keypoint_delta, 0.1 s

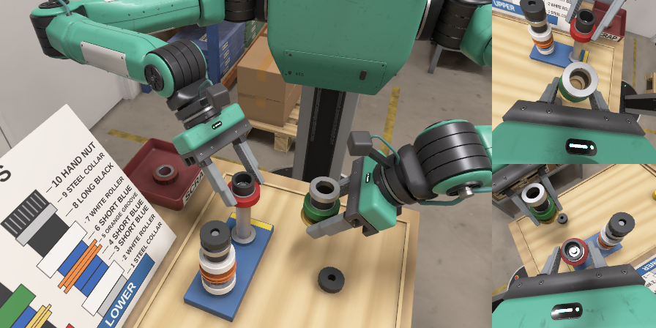R -4 460 427, 48 74 -47, -69 -1 -72, 53. L 114 480 392, -64 74 19, 28 -1 96, 57. Camera 613, 0 69 72, 100 0 0

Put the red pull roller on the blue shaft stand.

R500522500493499492508500507 L500499500497500490503500511
